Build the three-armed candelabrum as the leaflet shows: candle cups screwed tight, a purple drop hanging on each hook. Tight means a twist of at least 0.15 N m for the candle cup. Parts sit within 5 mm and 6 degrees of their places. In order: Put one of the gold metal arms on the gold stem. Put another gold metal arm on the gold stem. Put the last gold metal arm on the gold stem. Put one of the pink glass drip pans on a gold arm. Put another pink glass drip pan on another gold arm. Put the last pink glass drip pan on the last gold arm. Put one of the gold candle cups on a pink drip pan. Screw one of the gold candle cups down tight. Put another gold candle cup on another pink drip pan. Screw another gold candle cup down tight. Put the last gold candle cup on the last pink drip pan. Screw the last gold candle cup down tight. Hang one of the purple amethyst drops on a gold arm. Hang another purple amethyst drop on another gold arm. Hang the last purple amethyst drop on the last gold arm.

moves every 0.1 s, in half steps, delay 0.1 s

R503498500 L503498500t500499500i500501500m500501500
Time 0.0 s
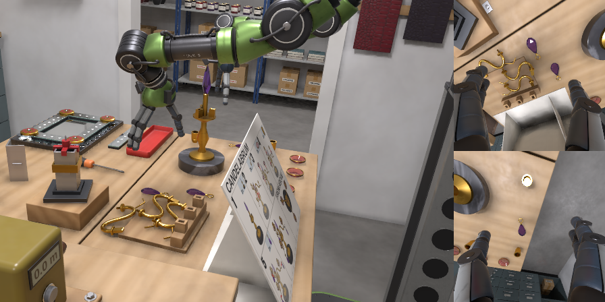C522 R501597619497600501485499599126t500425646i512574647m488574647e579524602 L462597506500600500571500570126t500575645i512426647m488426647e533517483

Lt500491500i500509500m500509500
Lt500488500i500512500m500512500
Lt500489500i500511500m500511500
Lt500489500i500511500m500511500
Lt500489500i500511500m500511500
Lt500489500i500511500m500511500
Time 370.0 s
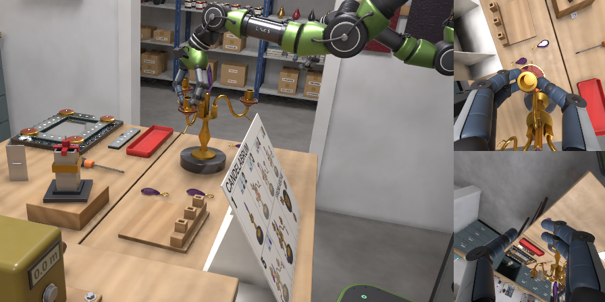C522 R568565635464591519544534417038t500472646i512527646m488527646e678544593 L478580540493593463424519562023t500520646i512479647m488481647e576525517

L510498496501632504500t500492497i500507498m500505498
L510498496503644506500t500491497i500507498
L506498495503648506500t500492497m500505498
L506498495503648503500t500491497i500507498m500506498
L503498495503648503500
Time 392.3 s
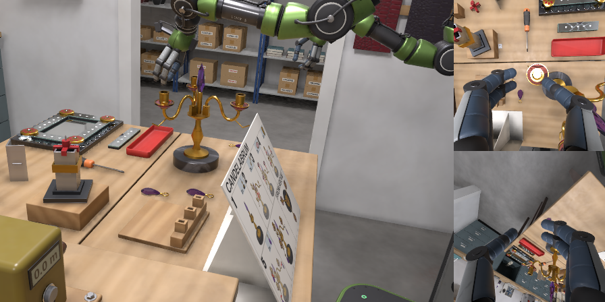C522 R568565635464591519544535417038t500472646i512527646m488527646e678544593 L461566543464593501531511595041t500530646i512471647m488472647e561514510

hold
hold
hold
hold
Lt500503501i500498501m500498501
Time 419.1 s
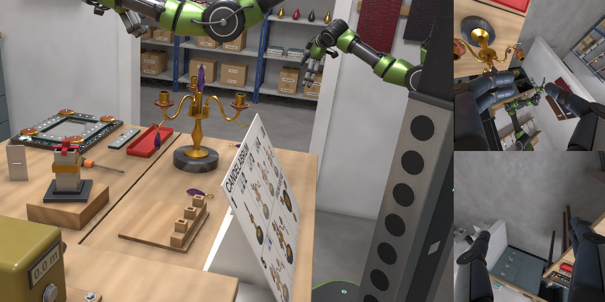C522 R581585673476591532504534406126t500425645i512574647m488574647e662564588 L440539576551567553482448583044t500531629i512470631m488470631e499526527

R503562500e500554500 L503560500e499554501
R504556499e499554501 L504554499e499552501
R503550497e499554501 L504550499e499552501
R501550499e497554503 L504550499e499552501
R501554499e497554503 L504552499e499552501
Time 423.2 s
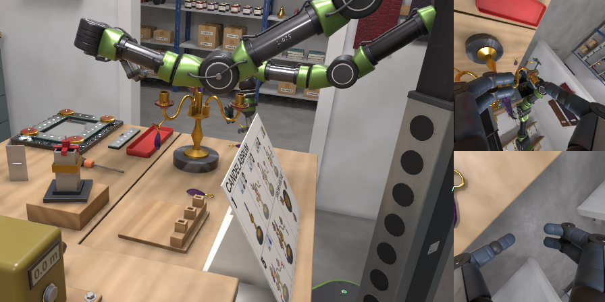C522 R514634636474593526445464575041t500470629i512529631m488528631e601563607 L439569577551567553482448583044t500531629i512470631m488470631e499555527

R533458408454572482500
R552458399455564473500
R553480412462546472500
R545510433473530476500
R526520463485514484500
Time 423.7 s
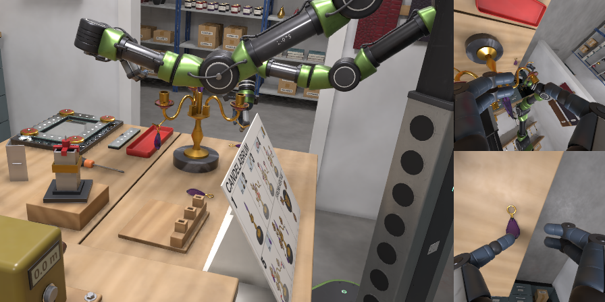C522 R522628616496600503485497599042t500470629i512529631m488529631e604567605 L440569576551567553482448583044t500531629i512470631m488470631e499555527

R514516482
hold
R504500499
hold
hold
hold
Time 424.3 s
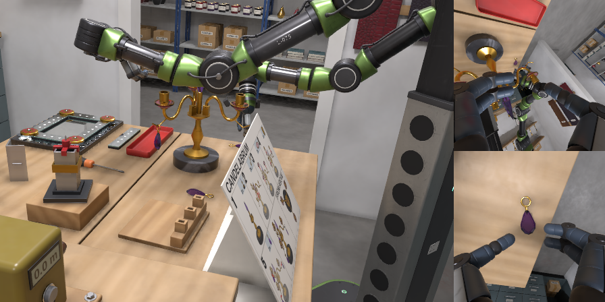C522 R523630614500600500487500599042t500470629i512529631m488529631e604567605 L439569577551567553482448583044t500531629i512470631m488470631e499555527

hold
R504498502
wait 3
R506512497500502500500
R510526496
R514542495
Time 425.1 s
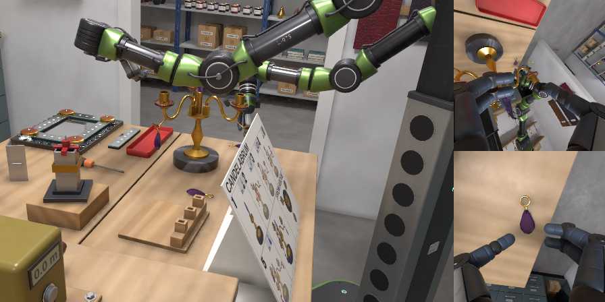C522 R524631614500600500488500599042t500470629i512529631m488529631e604567605 L439569577551567553482448583044t500531629i512470631m488470631e499555527

R514548495500502503500
R512548495
R509544498
R504532499500502500500
R503522500
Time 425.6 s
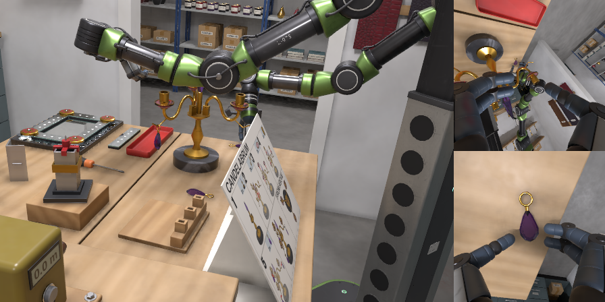C522 R526641613500600500489500599042t500470629i512529631m488529631e605568605 L439569577551567553482448583044t500531629i512470631m488470631e499555527

R503514500
R503508500
hold
hold
Rt500500501
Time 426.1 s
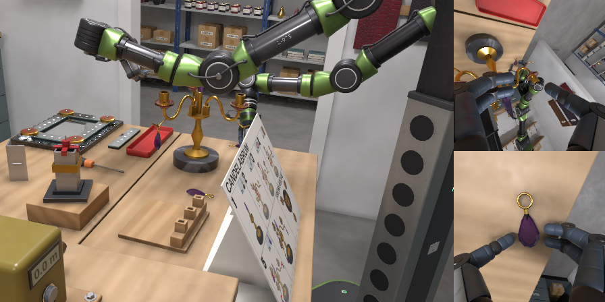C522 R525643613500600500490500599042t500470629i512529631m488529631e604567605 L440569576551567553482448583044t500531629i512470631m488470631e499555527

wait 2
R503496500t500504501i500495500m500495500
R503492500
Rt500505500i500495500m500495500
Rt500505500i500495500m500495500
Rt500505500i500495500m500495500
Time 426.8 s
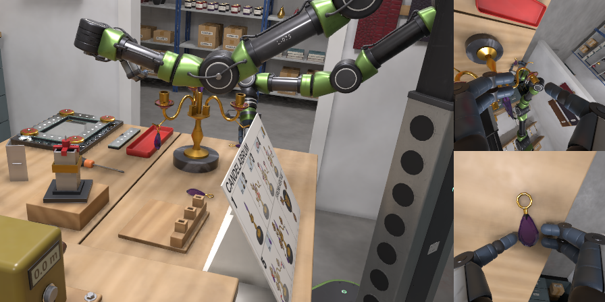C522 R525643613500600500490500599031t500475630i512524631m488524631e604568605 L439569577551567553482448583044t500531629i512470631m488470631e499555527

Rt500505500i500495500m500495500
Rt500505500i500495500m500495500
Rt500505500i500495500m500495500
Rt500501500i500495500m500500499
R503498497t500502499i500499499m500498499
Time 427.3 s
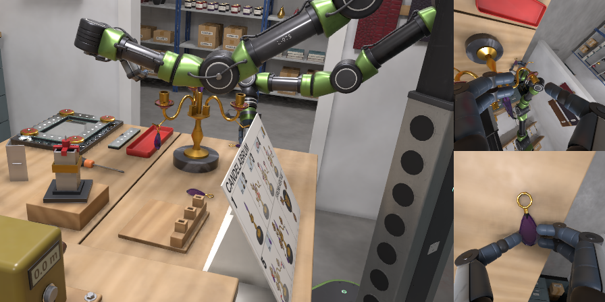C522 R525642613500600500490500599021t500480630i512518631m488519631e604568605 L439569577551567553482448583044t500531629i512470631m488470631e499555527

Rt500504497i500498498m500497498
Rt500505497
Rt500505497i500496498m500496498
R503496500m500496498
hold
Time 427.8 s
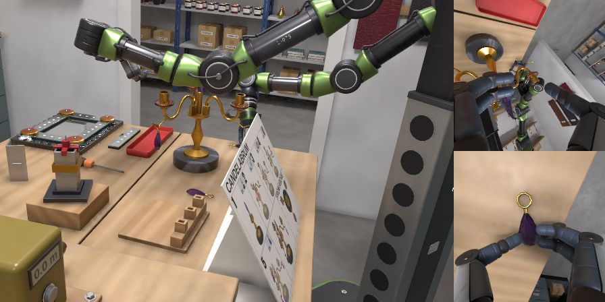C522 R525642613500600500490500599019t500482628i512518630m488519630e604568605 L439569577551567553482448583044t500531629i512470631m488470631e499555527

Ri500496498
hold
Rt500504499
hold
hold
R504486499
